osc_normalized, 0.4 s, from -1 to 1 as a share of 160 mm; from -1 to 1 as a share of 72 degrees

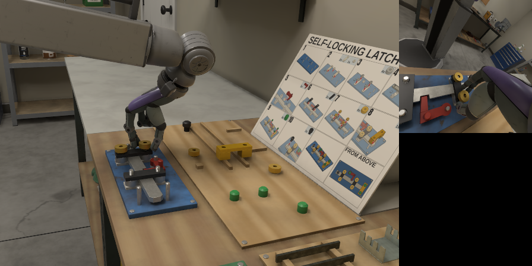R 282 595 46, 0 1 -100, -94 -35 -1, 30, tips 15 25 122, 23 70 123, 6 70 123, -8 31 78, -18 32 70. Base. Camera 920 86 376, -64 68 -35, 72 69 3

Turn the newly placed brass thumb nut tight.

[-0.003, 0.001, 0.003, -0.004, 0.004, 0.283, 0.86, 0.001, 0.037, 0.000, 0.000, -0.055, -0.006, 0.000, -0.041, -0.006, 0.000, 0.000, 0.000, 0.000, 0.000, 0.000, 0.000, 0.000, 0.000]
